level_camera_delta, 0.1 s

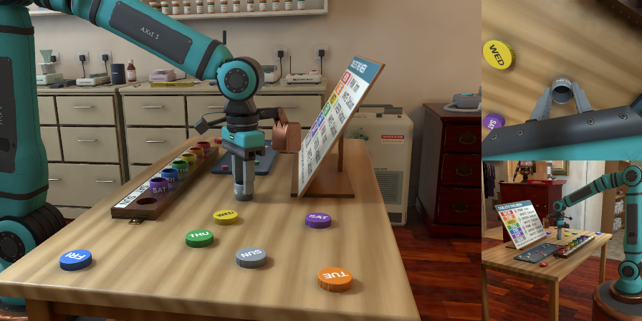R -2 300 904, 0 100 0, -44 0 90, 38. Camera 1091, -1 26 96, 100 3 0

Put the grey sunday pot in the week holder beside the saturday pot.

R500476499500500500463
